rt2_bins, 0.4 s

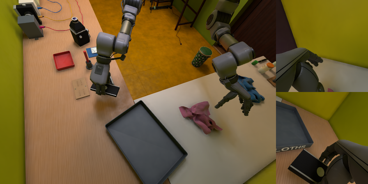R 533 -333 132, 3 0 -100, 99 -13 3, 52, tips 15 12 124, 23 79 125, 5 79 125, -12 41 57, -27 39 53. L 583 275 210, 49 10 -87, -16 -97 -20, 96, tips 15 12 123, 26 -105 124, 5 -106 125, -16 -106 122, -40 -102 103. Base. Camera 845 -187 694, -49 4 -87, -12 99 11

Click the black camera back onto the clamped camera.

0 98 116 156 127 128 71 156 128 128 128 128 128 128 128 128 128 128 129 127 128 129 127 128 128 128 128 128 128 0 128 128 128 128 128 128 128 128 128 128 128 128 128 128 128 128 128 128
